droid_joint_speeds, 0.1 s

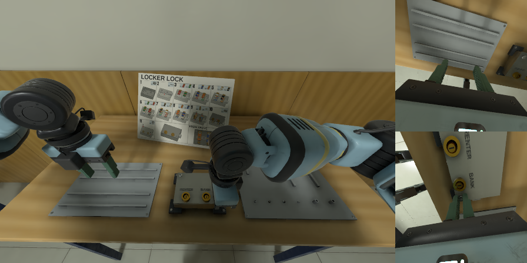R joints 116 25 -88 122 88 -92 5, 378 -59 49, 1 0 -100, 100 4 1, 9. L joints 127 60 -85 125 100 -97 66, 411 261 126, 0 0 -100, 0 -100 0, 60. Torso joints 380. Base. Head 0 40. Camera 209 0 442, 77 0 -64, 0 -100 0

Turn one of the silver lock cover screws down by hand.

[0.00, 0.00, 0.00, 0.00, 0.00, 0.00, 0.00, 0.78, 0.00, 0.00, 0.00, 0.00, 0.00, 0.00, 0.00, 0.46, 0.000, 0.000, 0.000, 0.00, 0.00, 0.00]
